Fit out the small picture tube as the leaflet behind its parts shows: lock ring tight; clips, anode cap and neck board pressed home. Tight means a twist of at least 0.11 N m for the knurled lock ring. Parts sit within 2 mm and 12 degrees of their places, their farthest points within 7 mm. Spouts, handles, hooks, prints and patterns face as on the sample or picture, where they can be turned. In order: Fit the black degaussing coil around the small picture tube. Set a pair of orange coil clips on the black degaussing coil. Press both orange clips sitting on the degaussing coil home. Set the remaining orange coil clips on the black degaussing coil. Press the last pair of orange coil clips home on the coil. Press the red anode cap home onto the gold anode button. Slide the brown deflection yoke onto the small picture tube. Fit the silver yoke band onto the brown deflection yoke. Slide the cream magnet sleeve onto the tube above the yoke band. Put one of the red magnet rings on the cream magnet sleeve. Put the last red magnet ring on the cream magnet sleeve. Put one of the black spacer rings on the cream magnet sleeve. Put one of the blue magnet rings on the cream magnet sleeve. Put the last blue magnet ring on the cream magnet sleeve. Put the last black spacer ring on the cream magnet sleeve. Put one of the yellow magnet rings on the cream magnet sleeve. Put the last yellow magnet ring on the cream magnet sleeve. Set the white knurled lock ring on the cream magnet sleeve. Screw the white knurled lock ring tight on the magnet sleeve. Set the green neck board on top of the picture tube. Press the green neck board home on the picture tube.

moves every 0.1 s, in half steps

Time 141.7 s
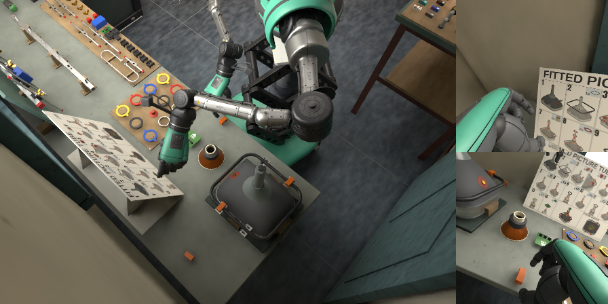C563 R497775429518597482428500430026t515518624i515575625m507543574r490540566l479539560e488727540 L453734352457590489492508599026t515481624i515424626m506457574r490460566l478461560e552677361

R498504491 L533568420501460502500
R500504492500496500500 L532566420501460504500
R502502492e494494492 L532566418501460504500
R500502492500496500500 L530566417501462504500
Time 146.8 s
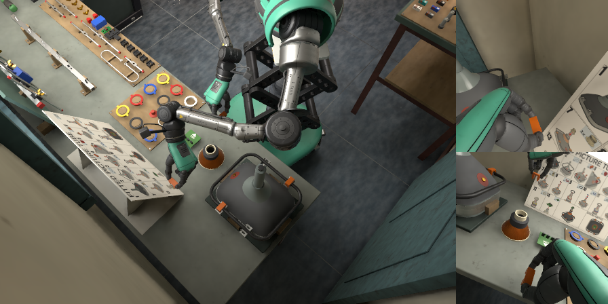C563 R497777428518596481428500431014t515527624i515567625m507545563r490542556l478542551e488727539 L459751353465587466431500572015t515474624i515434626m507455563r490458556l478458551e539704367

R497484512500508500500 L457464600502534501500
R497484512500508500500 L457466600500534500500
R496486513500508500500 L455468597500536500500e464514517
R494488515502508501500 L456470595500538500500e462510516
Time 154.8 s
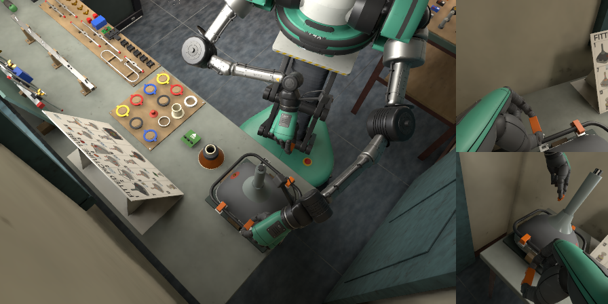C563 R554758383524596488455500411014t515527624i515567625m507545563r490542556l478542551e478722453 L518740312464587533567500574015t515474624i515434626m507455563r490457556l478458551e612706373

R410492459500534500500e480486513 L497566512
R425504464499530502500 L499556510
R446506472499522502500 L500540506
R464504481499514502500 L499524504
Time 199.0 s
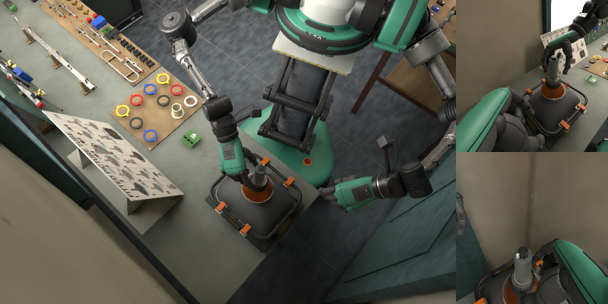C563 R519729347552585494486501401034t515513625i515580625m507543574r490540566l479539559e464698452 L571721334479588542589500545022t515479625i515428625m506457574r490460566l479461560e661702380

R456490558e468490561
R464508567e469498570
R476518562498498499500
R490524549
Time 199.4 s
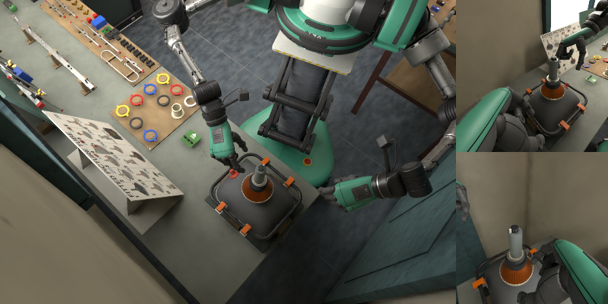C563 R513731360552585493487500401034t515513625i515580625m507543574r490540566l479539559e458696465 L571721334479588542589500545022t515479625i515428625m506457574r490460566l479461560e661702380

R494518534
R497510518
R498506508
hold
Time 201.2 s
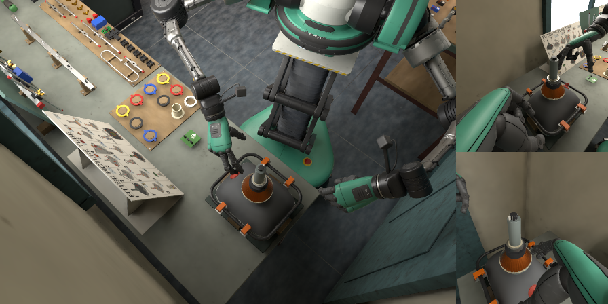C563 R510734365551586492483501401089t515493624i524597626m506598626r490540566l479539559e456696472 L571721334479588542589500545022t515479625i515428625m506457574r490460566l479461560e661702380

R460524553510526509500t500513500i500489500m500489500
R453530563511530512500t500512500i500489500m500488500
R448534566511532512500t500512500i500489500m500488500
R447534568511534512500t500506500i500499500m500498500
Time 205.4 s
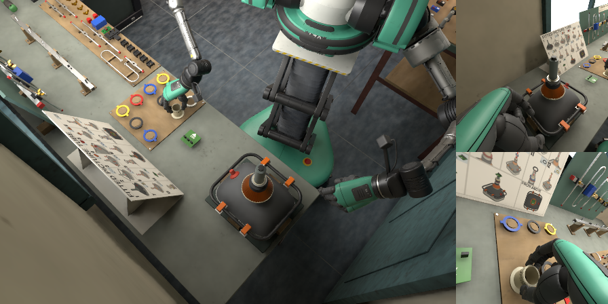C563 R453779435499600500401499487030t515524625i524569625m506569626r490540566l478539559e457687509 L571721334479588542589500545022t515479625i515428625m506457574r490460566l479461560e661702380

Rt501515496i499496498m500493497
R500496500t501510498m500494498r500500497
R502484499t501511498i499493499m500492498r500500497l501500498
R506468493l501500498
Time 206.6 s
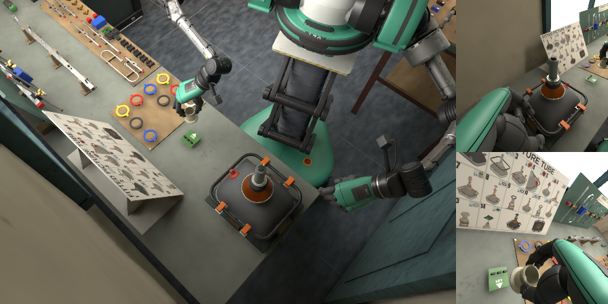C563 R471749411499600500401499488028t515525624i523568625m506568626r490541557l478541552e454693491 L571721334479588542589500545022t515479625i515428625m506457574r490460566l479461560e661702380

R557432427
R558432427r500502499l500501499e514508394
R558434427e513468391
R556436429e516434394
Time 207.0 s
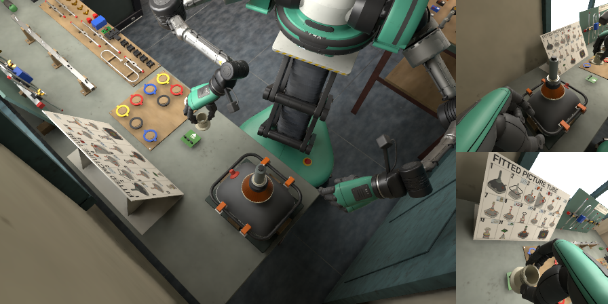C563 R481737398500600500401500487028t515525624i523568625m506568626r490543556l478542551e456693470 L571721334479588542589500545022t515479625i515428625m506457574r490460566l479461560e661702380

R556436429e523418400
R557434427e534420406
R559434425e542428412
R560436424e551436417
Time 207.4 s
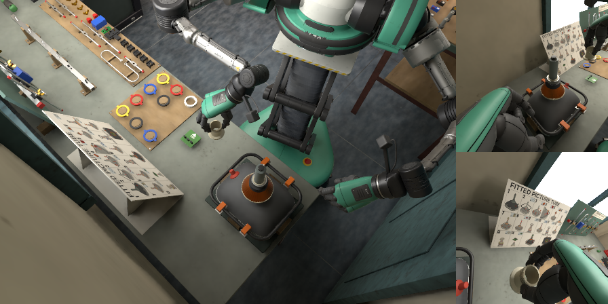C563 R495722381499600500401499488028t515525624i523568625m506568626r490543556l478542551e462678450 L571721334479588542589500545022t515479625i515428625m506457574r490460566l479461560e661702380

R560436424e560434424
R561438426e565426433
R561436426e576416439
R562440424e586418446
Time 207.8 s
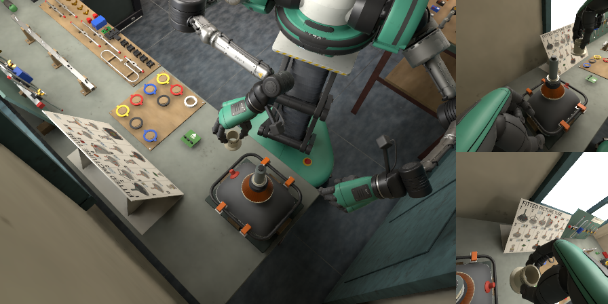C563 R507709365499600501401499488028t515525624i523568625m506568626r490543556l478542551e476663435 L571721334479588542589500545022t515479625i515428625m506457574r490460566l479461560e661702380

R562440422e595424452
R562446422e603440455
R558462429e593472458
R553482440e580498463
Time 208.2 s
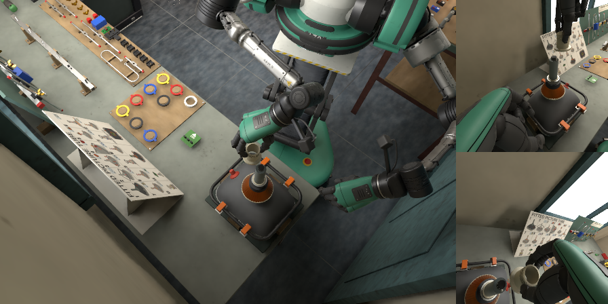C563 R519700350499600500401499488028t515525624i523568625m506568626r490543556l478542551e496650425 L571721334479588542589500545022t515479625i515428625m506457574r490460566l479461560e661702380

R539504457
R524514474
R510512488
hold
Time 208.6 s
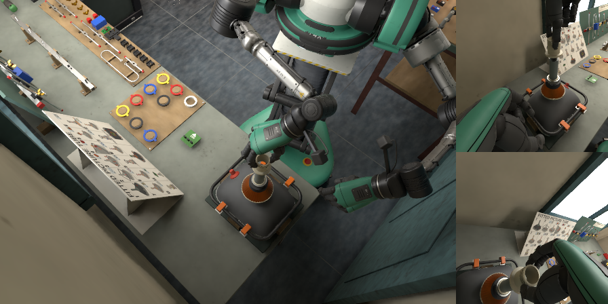C563 R524702344499600500401500488028t515525624i523568625m506568626r490543556l478542551e505653421 L571721334479588542589500545022t515479625i515428625m506457574r490460566l479461560e661702380

hold
hold
R501510502498500501500
R501518504
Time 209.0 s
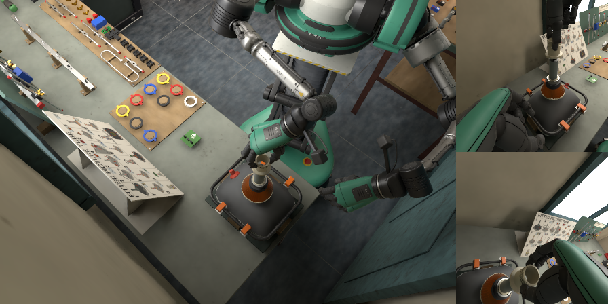C563 R524703345499600499401499487028t515525624i523568625m506568626r490543556l478542551e504653421 L571721334479588542589500545022t515479625i515428625m506457574r490460566l479461560e661702380

R499520504
R499516502
R499512502
hold
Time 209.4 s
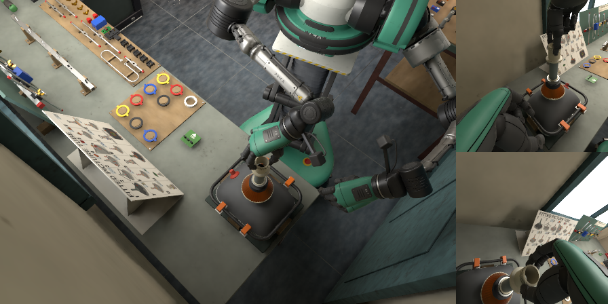C563 R524706345499600499401499487028t515525624i523568625m506568626r490543556l478542551e503655421 L571721334479588542589500545022t515479625i515428625m506457574r490460566l479461560e661702380

R500502500
R501500498
R502500499
hold
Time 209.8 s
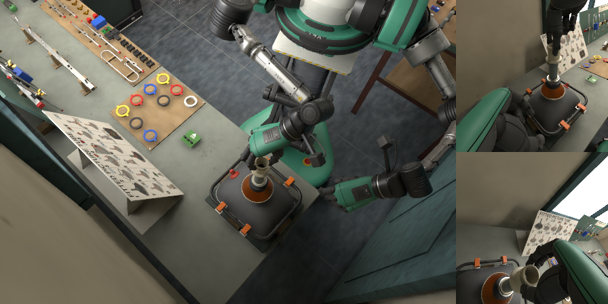C563 R524706345499600499401499487028t515525624i523568625m506568626r490543556l478542551e503655421 L571721334479588542589500545022t515479625i515428625m506457574r490460566l479461560e661702380

R501502502
hold
hold
R498504501
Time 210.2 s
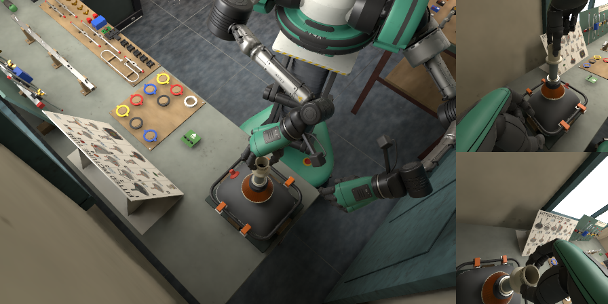C563 R524707345499600499401499487028t515525624i523568625m506568626r490543556l478542551e503655421 L571721334479588542589500545022t515479625i515428625m506457574r490460566l479461560e661702380

R498516501
R500530500
R500544500
R500550500
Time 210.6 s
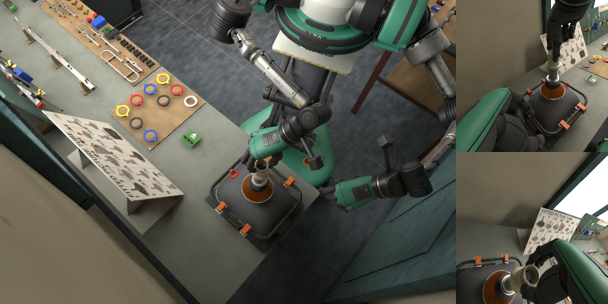C563 R524712345499600499401499487028t515525624i523568625m506568626r490543556l478542551e503657420 L571721334479588542589500545022t515479625i515428625m506457574r490460566l479461560e661702380

R498554499e497518495
R498554499
R500548500
R500538500
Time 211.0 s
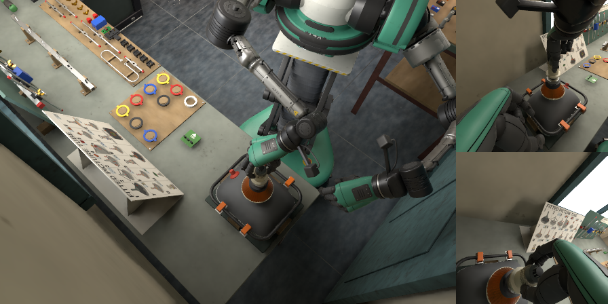C563 R524722345499600499401499487028t515525624i523568625m506568626r490543556l478542551e502661419 L571721334479588542589500545022t515479625i515428625m506457574r490460566l479461560e661702380

R499524502
hold
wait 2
R500506500
R500510500
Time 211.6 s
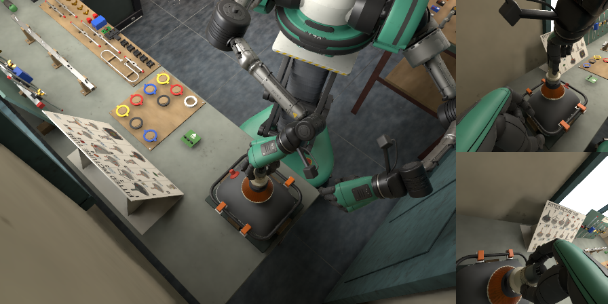C563 R524724345499600499401499487028t515525624i523568625m506568626r490543556l478542551e502662419 L571721334479588542589500545022t515479625i515428625m506457574r490460566l479461560e661702380

R500514500
R500514500
R500512500
R499512502
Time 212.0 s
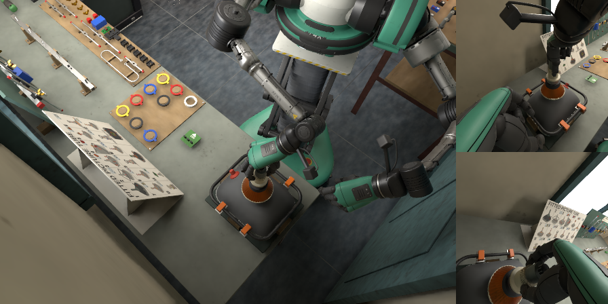C563 R524725345499600498401498487028t515525624i523568625m506568625r490543556l478542551e502663419 L571721334479588542589500545022t515479625i515428625m506457574r490460566l479461560e661702380

hold
hold
R500506500
R500500500
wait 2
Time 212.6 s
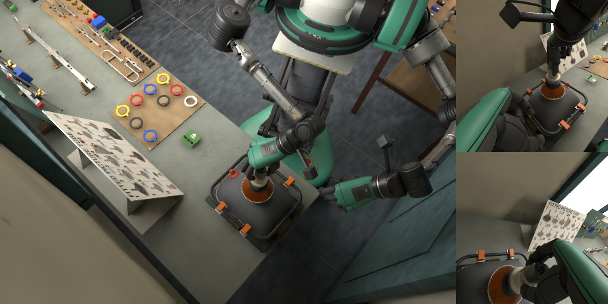C563 R524725345499600499401499487028t515525624i523568625m506568625r490543556l478542551e502663419 L571721334479588542589500545022t515479625i515428625m506457574r490460566l479461560e661702380

hold
Rt501513497i499494499m500494498
Rt500504499i500498499m500498499
Rt500499500i500501500m500501500
Rt500499500i500501500m500501500
Rt500498500i500502500m500502500
Rt500498500i500502500m500502500
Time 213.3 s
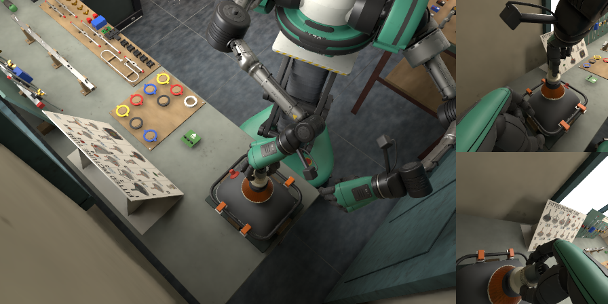C563 R524725345499600499401499487032t515523624i524570625m506570626r490543556l478542551e502663419 L571721334479588542589500545022t515479625i515428625m506457574r490460566l479461560e661702380

Rt500495500i500506500m500506500r500499501l500499501
Rt500490500i500510500m500511500r500499502
Rt500489500i500511500m500512500r500498506l500499504
Ri500508500r500499504l501497505
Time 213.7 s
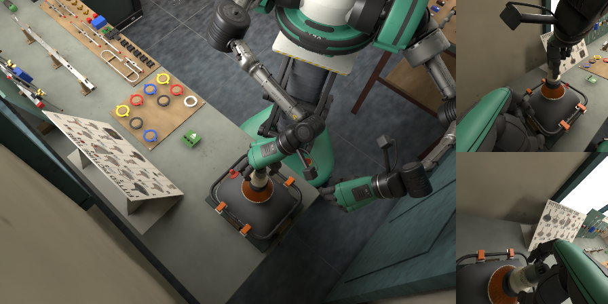C563 R524725345499600499401499487054t515512625i524581625m506582626r490541560l478541553e502663419 L571721334479588542589500545022t515479625i515428625m506457574r490460566l479461560e661702380

Rr500497504l501498506
Rr500499505
R499498502l500501503
R498488508500498500500r500501503l500500502
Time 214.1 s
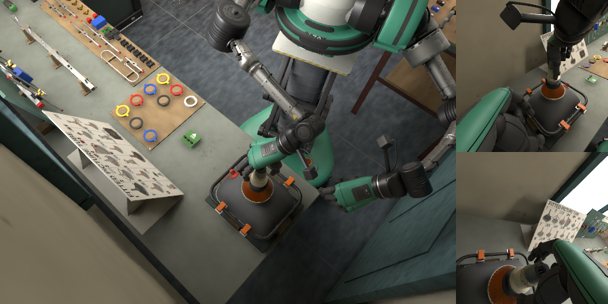C563 R524725345499600499401499487058t515510624i524583625m506584626r490540564l478539558e502663419 L571721334479588542589500545022t515479625i515428625m506457574r490460566l479461560e661702380

R494482519500494500500
R489494545499484498500r500500501
R481512574499474498500e419476543
R475522595499466498500e405476562
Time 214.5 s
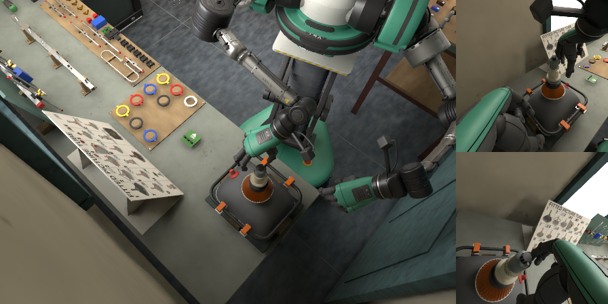C563 R521725356500600498403499474059t515510624i524583625m506584626r490540566l478539559e492660424 L571721334479588542589500545022t515479625i515428625m506457574r490460566l479461560e661702380

R469526606499462498500e402486572
R463534608501460498500e404498580
R452536601501460498500e407504592
R442540592501462496500e412514602
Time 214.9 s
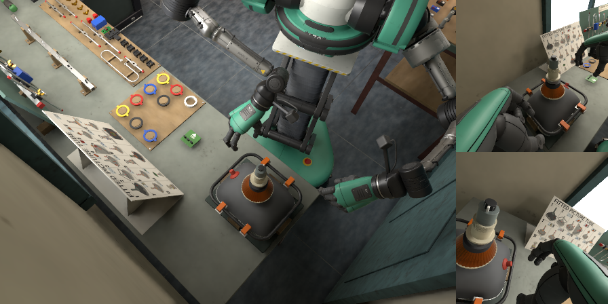C563 R513732377502600497414500448059t515510624i524583625m506584626r490540566l478539559e472658441 L571721334479588542589500545022t515479625i515428625m506457574r490460566l479461560e661702380

R434542583499462496500e416516617
R426546576499462498500
R419548570499464498500
R417550563499466498500
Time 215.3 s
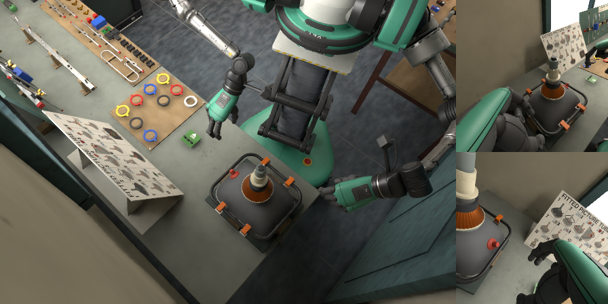C563 R498741392506600497431502428059t515510624i524583625m506584626r490540566l478539559e457664467 L571721334479588542589500545022t515479625i515428625m506457574r490460566l479461560e661702380

R414550559499468498500e467574657
R411550555499468498500e487576659
R409552557498468499500e509568650
R408548559498470499500
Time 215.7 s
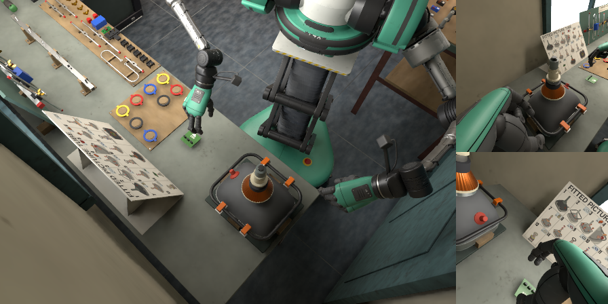C563 R480752404508600498450502414059t515510624i524583625m506584626r490540566l478539559e454678498 L571721334479588542589500545022t515479625i515428625m506457574r490460566l479461560e661702380

R413552564498470499500
R419548570498470499500
R426548576498470499500
R434546583498470499500
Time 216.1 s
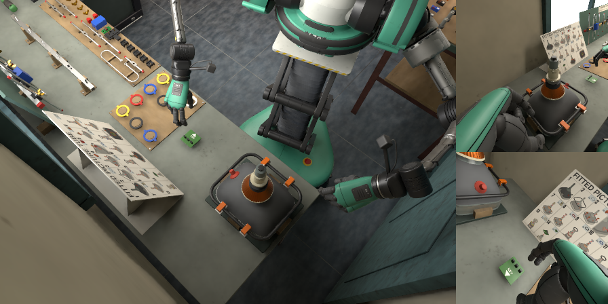C563 R466761417510600499467502406059t515510624i524583625m506584626r490540566l478539559e461683520 L571721334479588542589500545022t515479625i515428625m506457574r490460566l479461560e661702380

R441544589498472499500
R451542596498474499500
R462538602498476499500e543498558
R471536606500476500500e550508558
